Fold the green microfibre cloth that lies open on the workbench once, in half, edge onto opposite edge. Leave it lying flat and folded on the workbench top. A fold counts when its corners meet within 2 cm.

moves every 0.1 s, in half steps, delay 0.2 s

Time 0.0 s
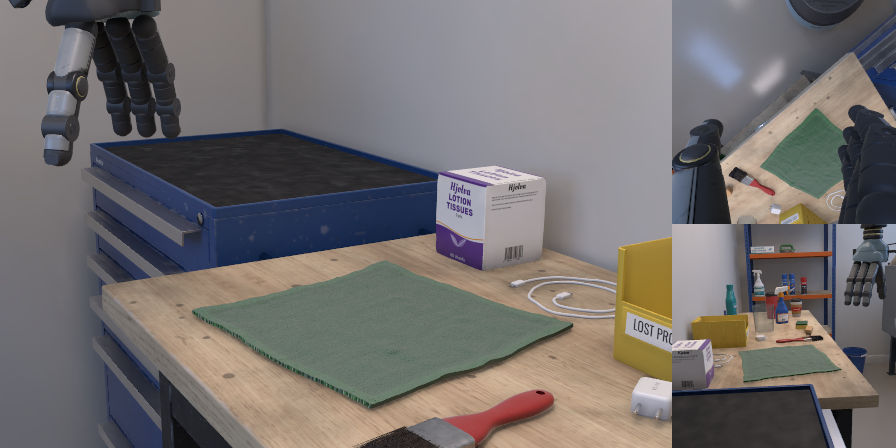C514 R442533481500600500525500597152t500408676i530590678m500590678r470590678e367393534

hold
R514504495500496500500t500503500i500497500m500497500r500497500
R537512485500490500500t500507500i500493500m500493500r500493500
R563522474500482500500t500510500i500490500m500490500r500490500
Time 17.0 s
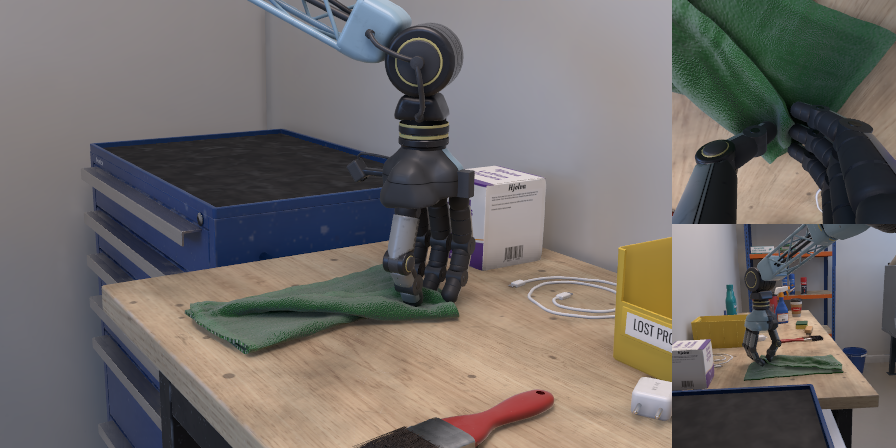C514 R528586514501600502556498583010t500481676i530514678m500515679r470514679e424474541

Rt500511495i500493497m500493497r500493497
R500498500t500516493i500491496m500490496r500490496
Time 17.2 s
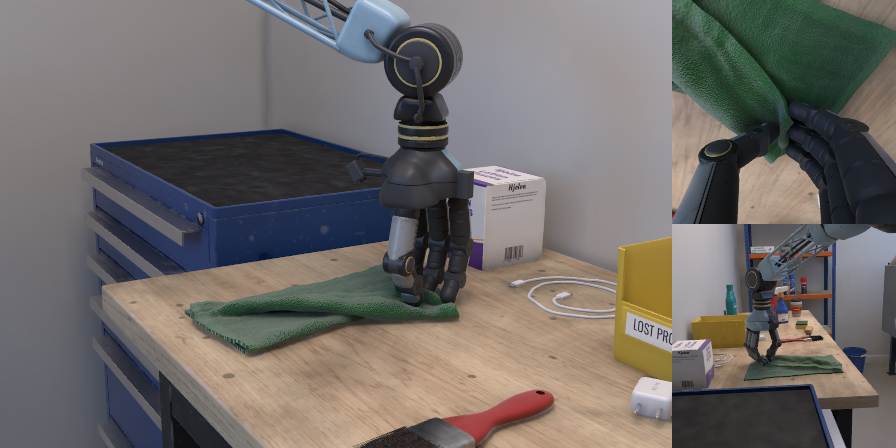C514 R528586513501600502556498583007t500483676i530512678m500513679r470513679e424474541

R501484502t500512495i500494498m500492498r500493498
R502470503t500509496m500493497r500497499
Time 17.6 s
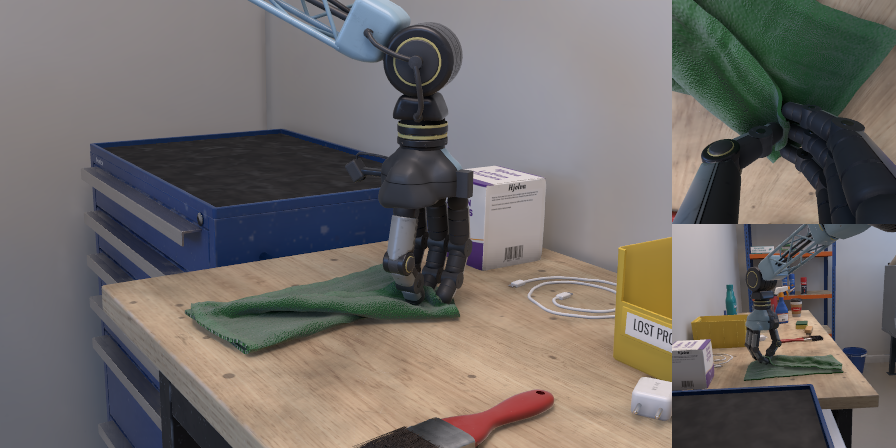C514 R528584513501600502556498583003t500487674i530505675m500513678r470505676e423472541

R500500500t500503499i500502501m500494498r500503501
Rt500502499i500502501m500494498r500502501
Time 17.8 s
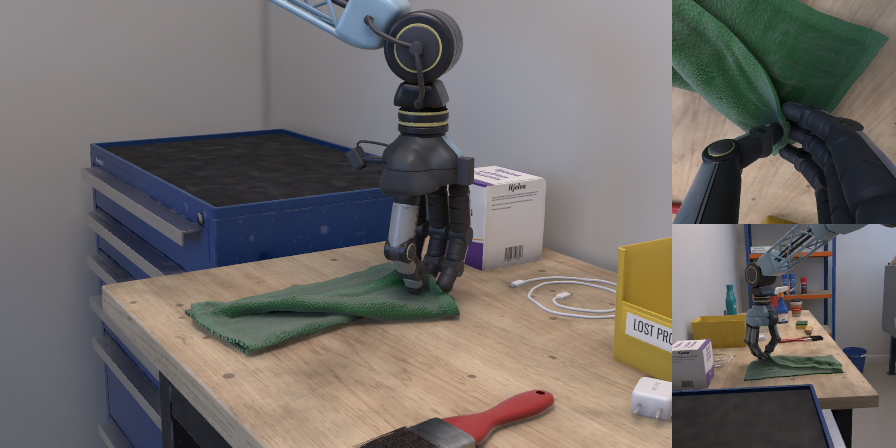C514 R528582514501600502556498583003t500487675i530506676m500514679r470505676e423471541

Rt500501500i500503501m500495499r500502501
Rt500500501r500502501
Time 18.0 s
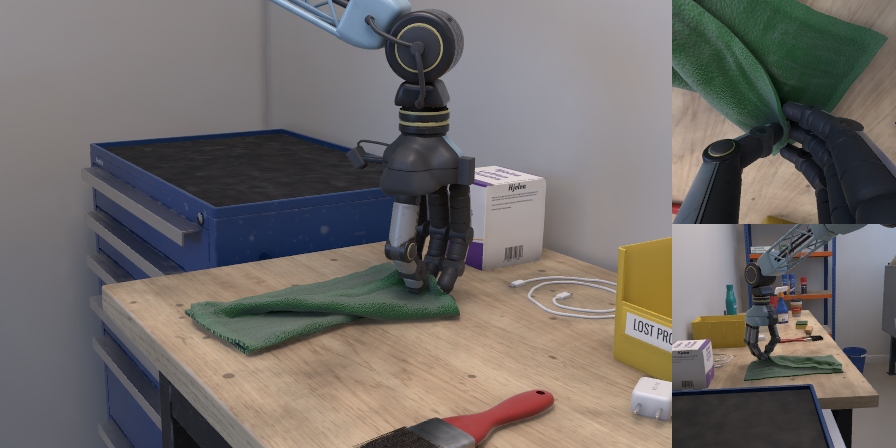C514 R528582514501600502556498583003t500487675i530507676m500514679r470507677e423471541

Ri500502501m500496499
hold
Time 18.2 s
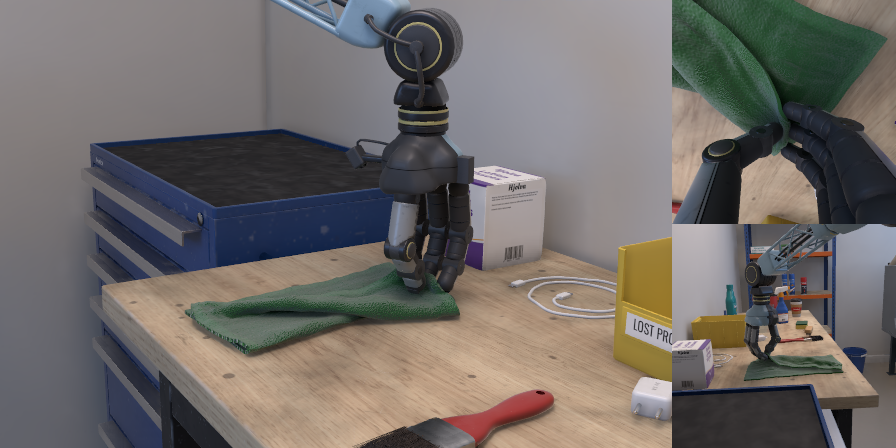C514 R528582514501600502556498583004t500486676i530509677m500513679r470508677e423471541

hold
R495478504505492496500
R489454508512484493500
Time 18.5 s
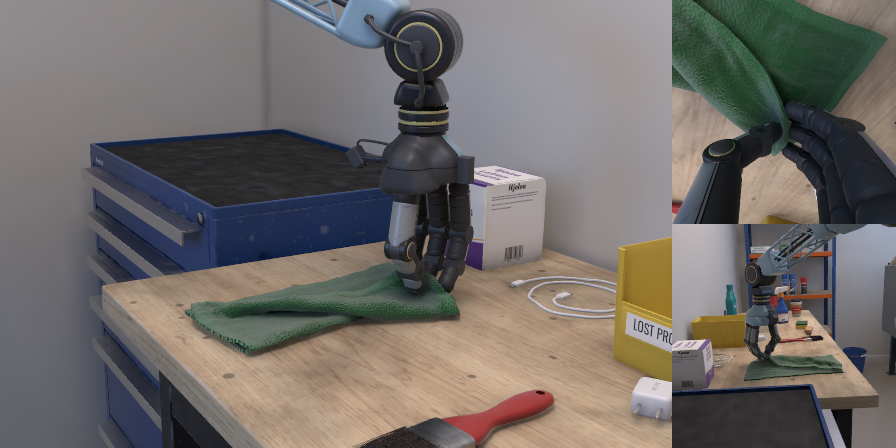C514 R528581514502600502556497583004t500486676i530509678m500513679r470509677e423471541

R482432513516478491500t500500499
R481432519520476490500
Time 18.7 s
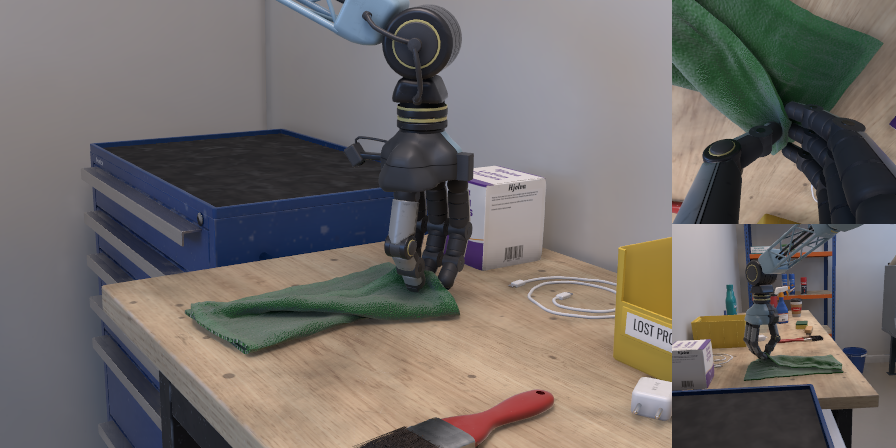C514 R527575515504600507550491586004t500486676i530509678m500513679r470509677e421465539

R482438526521474492500
R478450531523472491500t500501500
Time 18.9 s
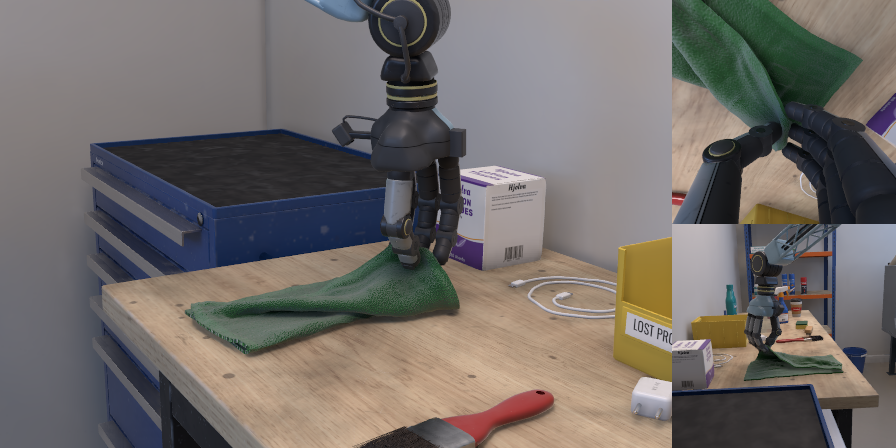C514 R525568517507599515541484590005t500485675i530509678m500513679r470509677e417457535

R475466541524472492500t500501500
R474484549525472494500
